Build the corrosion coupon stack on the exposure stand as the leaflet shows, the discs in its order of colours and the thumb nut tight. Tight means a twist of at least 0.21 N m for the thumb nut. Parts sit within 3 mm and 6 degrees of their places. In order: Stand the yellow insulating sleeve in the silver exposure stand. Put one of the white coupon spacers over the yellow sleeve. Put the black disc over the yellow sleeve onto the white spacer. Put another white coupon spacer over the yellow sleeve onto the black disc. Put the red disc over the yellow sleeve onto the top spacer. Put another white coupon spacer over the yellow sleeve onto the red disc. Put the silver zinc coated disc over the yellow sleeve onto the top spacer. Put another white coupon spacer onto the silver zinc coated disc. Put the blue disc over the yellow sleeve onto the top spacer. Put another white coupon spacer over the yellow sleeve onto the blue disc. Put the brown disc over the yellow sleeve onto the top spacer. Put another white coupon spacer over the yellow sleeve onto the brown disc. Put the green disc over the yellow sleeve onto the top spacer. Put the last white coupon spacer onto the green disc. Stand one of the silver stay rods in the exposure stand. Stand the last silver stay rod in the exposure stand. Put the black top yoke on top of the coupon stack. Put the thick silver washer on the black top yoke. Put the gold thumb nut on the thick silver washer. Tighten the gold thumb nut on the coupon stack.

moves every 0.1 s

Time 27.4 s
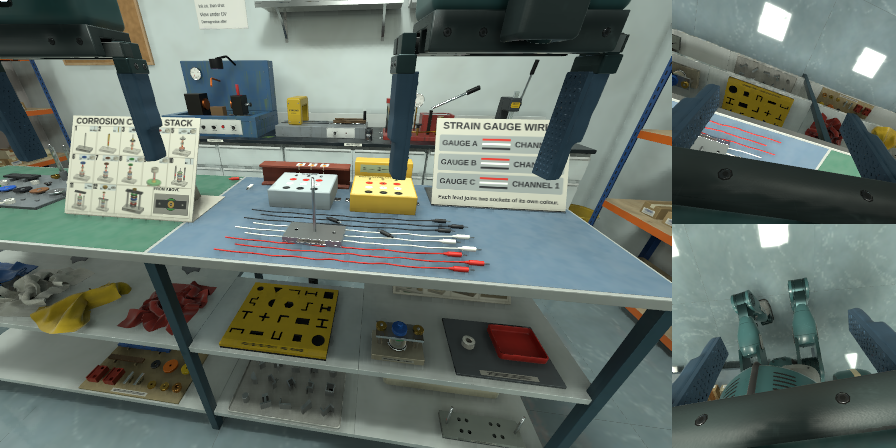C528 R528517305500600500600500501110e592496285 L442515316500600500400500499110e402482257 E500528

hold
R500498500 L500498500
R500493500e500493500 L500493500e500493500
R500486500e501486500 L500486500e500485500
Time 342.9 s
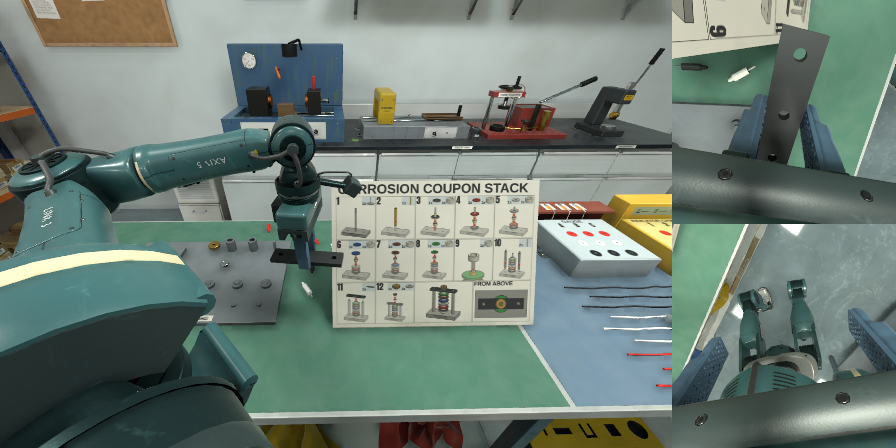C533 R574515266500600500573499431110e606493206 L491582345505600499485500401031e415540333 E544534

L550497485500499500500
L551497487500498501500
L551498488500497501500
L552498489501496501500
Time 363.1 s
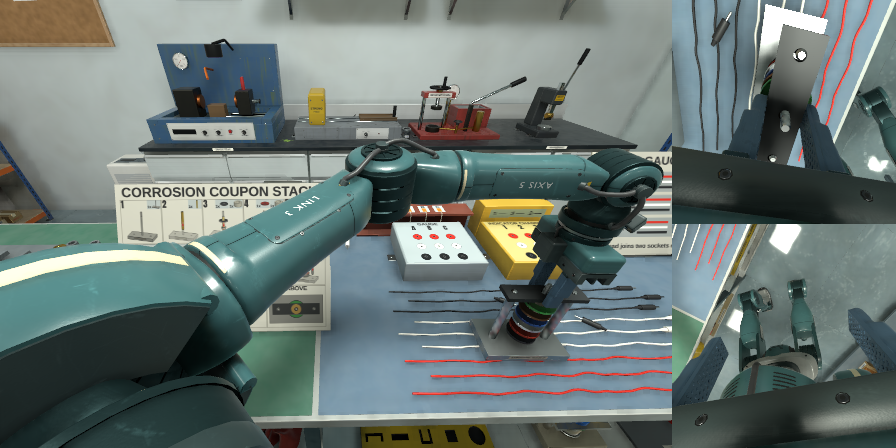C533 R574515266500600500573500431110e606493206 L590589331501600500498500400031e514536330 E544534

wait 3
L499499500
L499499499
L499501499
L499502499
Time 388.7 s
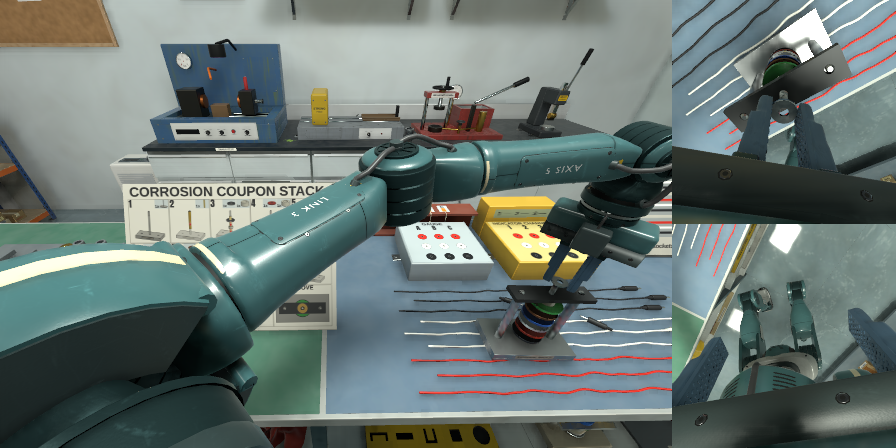C533 R574515266500600500573500431110e606493206 L593581331500600500570500429022e519535326 E544534

hold
hold
hold
L500501500
L500503500
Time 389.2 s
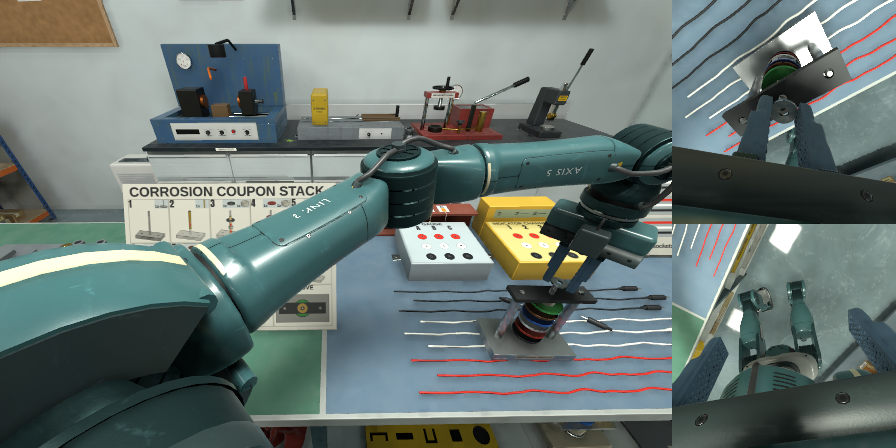C533 R574515266500600500573500431110e606493206 L594581331500600500570500429022e519535325 E544534

L499505500
L499506500
L500506500
L500507500
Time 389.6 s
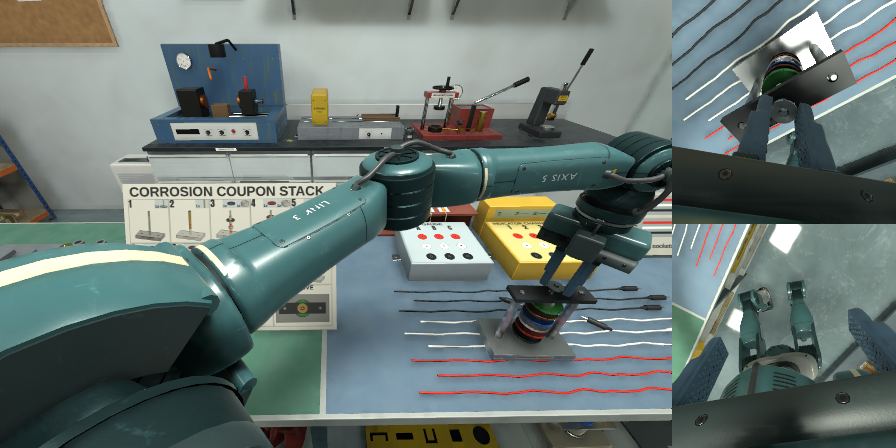C533 R574515266500600500573500431110e606493206 L593584331500600500570500429022e519536326 E544534

L500506499
L500505500
L500505500
L500505500
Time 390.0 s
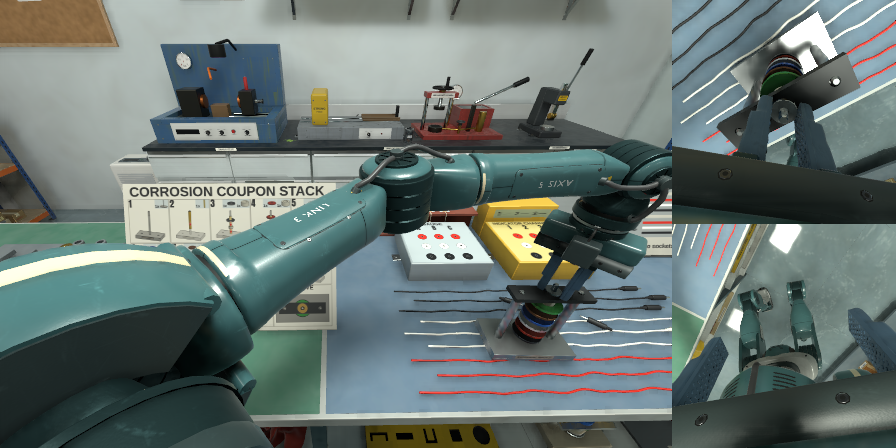C533 R574515266500600500573500431110e606493206 L593586332500600500570500429022e519537326 E544534

L500504500
hold
hold
L500502500500500500514
hold
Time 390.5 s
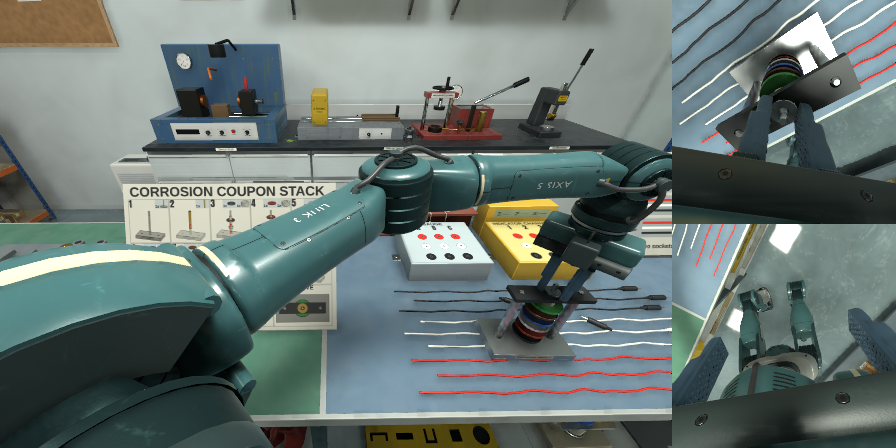C533 R574515266500600500573500431110e606493206 L593586332500600500570500429023e519538327 E544534

hold
hold
hold
hold
L501494498
